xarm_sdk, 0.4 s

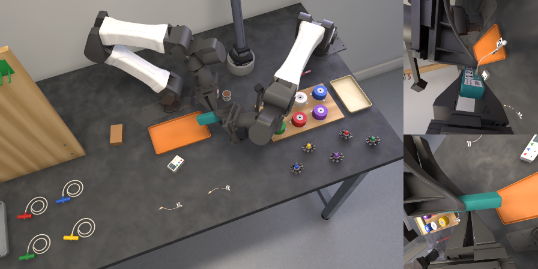R 231 -202 928, 46 20 -86, -32 -87 -37, 4. L 255 -197 939, -52 -74 -43, 45 19 -87, 29. Camera 802 -421 1863, -48 14 -87, 38 92 -6
right.set_servo_cartesian([230.9, -201.6, 927.8, -156.7, -20.0, -28.5])
right.set_gripper_position(45)
left.set_servo_cartesian([255.2, -197.1, 939.2, -116.2, 13.4, 138.7])
left.set_gripper_position(330)

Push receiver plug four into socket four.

right.set_servo_cartesian([231.0, -201.8, 927.9, -156.7, -20.0, -28.4])
right.set_gripper_position(0)
left.set_servo_cartesian([255.2, -197.1, 939.2, -116.2, 13.3, 138.6])
left.set_gripper_position(217)
